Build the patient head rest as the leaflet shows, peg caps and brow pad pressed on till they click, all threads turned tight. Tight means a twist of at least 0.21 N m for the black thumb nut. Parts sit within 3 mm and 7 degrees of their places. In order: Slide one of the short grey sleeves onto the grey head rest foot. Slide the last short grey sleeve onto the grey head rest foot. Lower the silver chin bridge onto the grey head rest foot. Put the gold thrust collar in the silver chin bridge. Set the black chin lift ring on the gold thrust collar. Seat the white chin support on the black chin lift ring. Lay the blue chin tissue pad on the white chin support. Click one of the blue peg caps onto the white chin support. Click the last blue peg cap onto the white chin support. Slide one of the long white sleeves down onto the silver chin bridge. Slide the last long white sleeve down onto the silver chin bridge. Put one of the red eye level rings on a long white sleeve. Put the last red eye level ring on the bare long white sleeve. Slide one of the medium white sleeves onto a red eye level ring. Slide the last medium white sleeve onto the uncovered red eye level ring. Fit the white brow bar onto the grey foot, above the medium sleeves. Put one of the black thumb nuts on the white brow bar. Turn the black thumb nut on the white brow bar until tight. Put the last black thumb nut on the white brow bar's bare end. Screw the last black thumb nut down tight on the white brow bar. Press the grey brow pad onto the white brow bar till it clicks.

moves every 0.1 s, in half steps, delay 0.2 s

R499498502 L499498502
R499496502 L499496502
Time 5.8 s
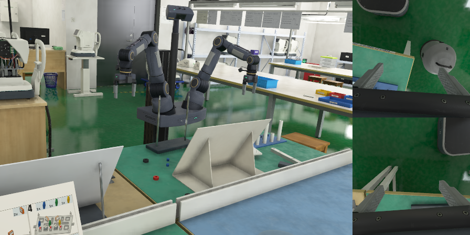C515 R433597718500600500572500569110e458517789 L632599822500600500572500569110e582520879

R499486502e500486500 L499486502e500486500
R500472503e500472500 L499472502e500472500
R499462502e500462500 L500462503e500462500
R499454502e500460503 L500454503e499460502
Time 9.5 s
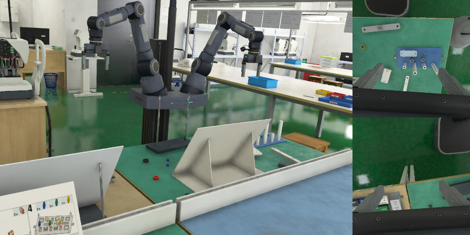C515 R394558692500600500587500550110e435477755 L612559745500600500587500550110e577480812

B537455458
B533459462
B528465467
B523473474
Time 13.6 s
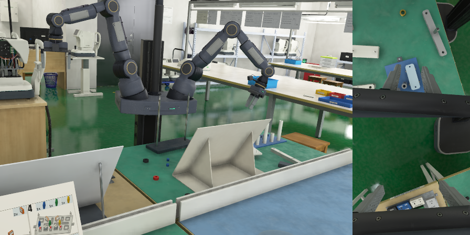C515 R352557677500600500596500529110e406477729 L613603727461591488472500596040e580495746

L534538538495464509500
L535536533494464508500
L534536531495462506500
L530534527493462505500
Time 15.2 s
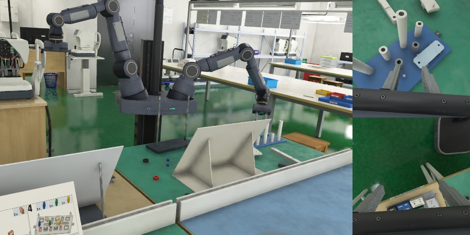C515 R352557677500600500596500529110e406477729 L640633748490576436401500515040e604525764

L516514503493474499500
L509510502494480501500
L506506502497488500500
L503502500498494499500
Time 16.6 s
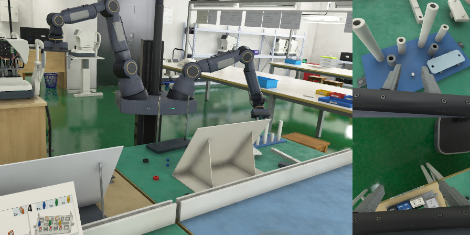C515 R352557677500600500596500529110e406477729 L645638749510571430401500485040e605529769

L505502504496492499500
L508502506488484498500
L514504509485478496500
L515504510484474495500
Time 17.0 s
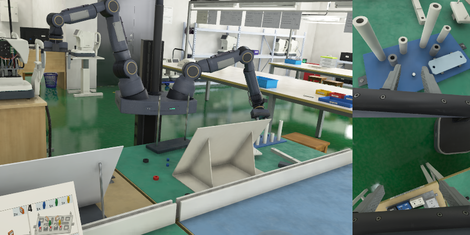C515 R352557677500600500596500529110e406477729 L646638749514569429402500481040e606529770

L515504510484472495500
L514504511482470493500
L515506510484472492500
L517508504488476493500
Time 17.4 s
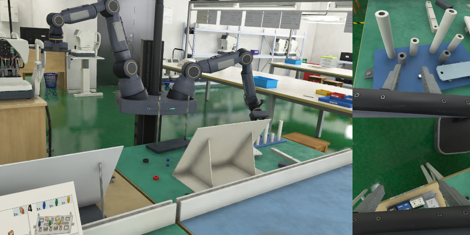C515 R352557677500600500596500529110e406477729 L649639751531559425408500461040e606533776

L519512492491482495500
L523520478494490498500
L526528462
L524526461
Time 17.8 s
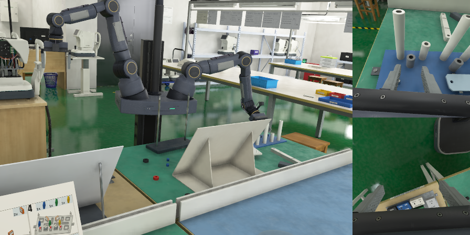C515 R352557677500600500596500529110e406477729 L653642751545551427415500447040e606537780

L519520467
L512512479
L507506488
L502504494
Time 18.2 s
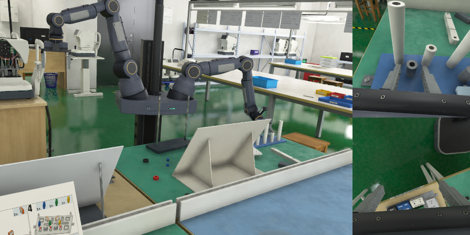C515 R352557677500600500596500529110e406477729 L658647743546550427415499447040e608543777

hold
hold
L499498502501500498460
hold
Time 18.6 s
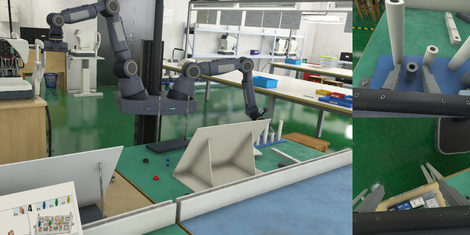C515 R352557677500600500596500529110e406477729 L659648742546550427415499447040e609545776

hold
hold
hold
hold
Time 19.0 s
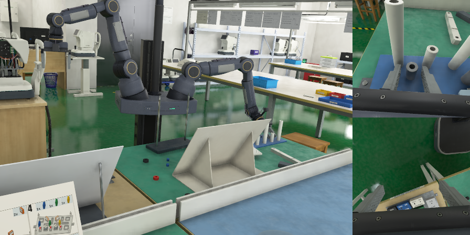C515 R352557677500600500596500529110e406477729 L659648742546550427415500447038e609545776

hold
hold
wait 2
L499482502
L497464500
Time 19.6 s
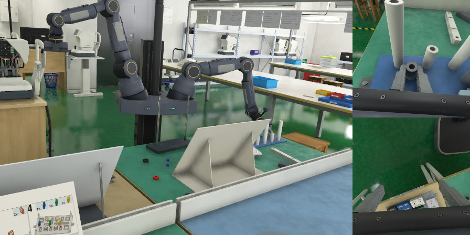C515 R352557677500600500596500529110e406477729 L659648742546550427415500447020e609545776

L490440497500504500500
L479426494498510499500
L456422487498518499500
L433432481499526502500
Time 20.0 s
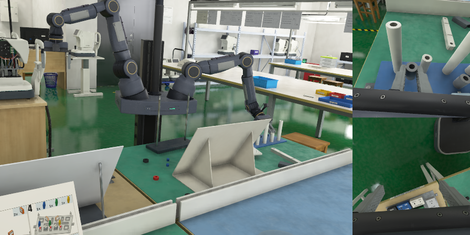C515 R352557677500600500596500529110e406477729 L658639741545550426414500448020e607538776

L419442476499534502500
L412454475500538500500
L411460474500538500500
L408458474500538500500
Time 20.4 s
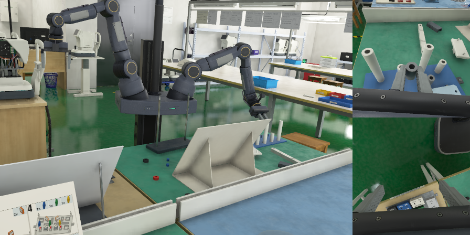C515 R352557677500600500596500529110e406477729 L643625737529550418406500467020e602523775

L409458475499538502500
L408458477499538502500
L411460476500538500500
L408458477500538500500
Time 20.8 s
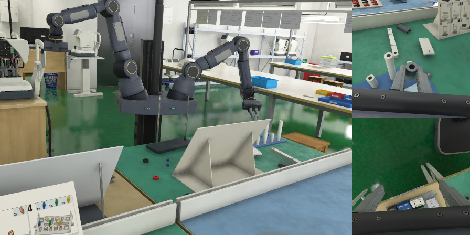C515 R352557677500600500596500529110e406477729 L623616732506550414400500494020e598514772

L407458478500538500500
L408458480499538502500
L410458478499538502500
L411460479500538500500
